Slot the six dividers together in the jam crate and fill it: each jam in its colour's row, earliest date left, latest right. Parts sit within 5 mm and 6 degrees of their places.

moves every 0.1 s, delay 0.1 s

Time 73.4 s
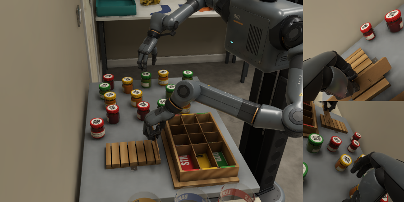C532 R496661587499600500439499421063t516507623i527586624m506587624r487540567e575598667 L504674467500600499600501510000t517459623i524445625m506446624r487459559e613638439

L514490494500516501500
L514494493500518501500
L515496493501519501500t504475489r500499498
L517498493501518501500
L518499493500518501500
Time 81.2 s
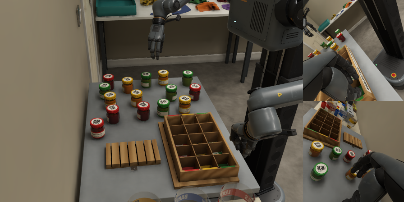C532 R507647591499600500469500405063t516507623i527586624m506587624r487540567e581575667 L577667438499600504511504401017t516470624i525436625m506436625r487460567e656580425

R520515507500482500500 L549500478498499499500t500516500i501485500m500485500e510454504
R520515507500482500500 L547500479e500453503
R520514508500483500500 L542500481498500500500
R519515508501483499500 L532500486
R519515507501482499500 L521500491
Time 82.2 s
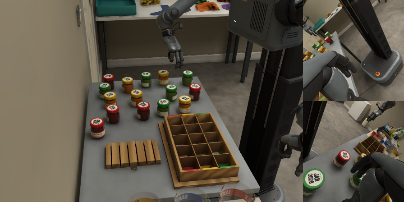C532 R531664600499600500539500408063t516507623i527586624m506587624r487540567e583577667 L611667423500600499512499401060t516492624i527415625m506415625r487460567e658552428

R521512508500483500500
R522511508501482500500
R521510508501483500500
R521509507500484500500
R519508507500486500500
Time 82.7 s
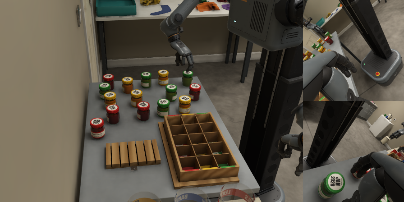C532 R542671604498600500567501426063t516507623i527586624m506587624r487540567e581575667 L611667423500600499512499401060t516492624i527415625m506415625r487460567e658552428

R514505505500489499500
R509503503500493499500
R504501502500497500500
R501500501
hold
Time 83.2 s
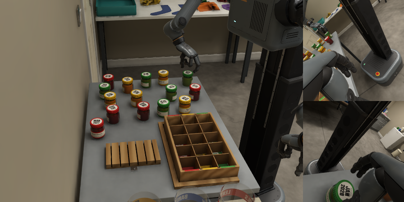C532 R549673607499600500579501439063t516507623i527586624m506587624r487540567e580574667 L611667423500600499512499401060t516492624i527415625m506415625r487460567e658552428

hold
R497507500
R496514501
R497516501e491507498
R499515501t500504500i500496500m500497500
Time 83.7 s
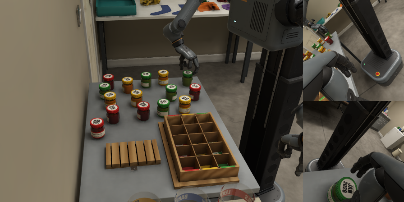C532 R548677607499600500579501439063t516507623i527586624m506587624r487540567e579576667 L611667423500600499512499401060t516492624i527415625m506415625r487460567e658552428

R500511500t500510500i499491500m500492500
R500505499t500513500i499487500m500488500
R500501500t500512500i499488500m500488500
Rt501502500i500499500m500501500
Rt502510499i500496499m500499499r500500498
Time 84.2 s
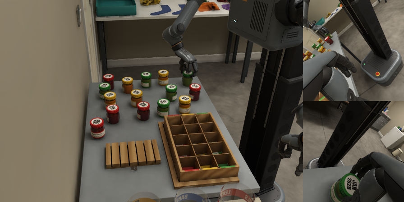C532 R548681607499600500579501439048t516513624i526578625m506577625r487540567e577579666 L611667423500600499512499401060t516492624i527415625m506415625r487460567e658552428

Rt502518498i500493499m500496498r500500497
Rt501520497i499490499m500492498
Rt501520497i499487499m500490498r500500497
R500496500r500500497
R500489500500501500500i499487498
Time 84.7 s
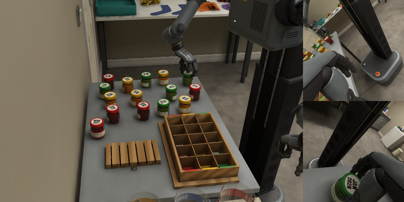C532 R548681607499600500579501439047t516516623i527580625m506579624r487540563e577579666 L611667423500600499512499401060t516492624i527415625m506415625r487460567e658552428

R499482500500506500500t503520497r500500497
R498478498500511500500
R495475496500515500500
R490475493500517500500t502521496m500492498r500501498
R484477489500518500500
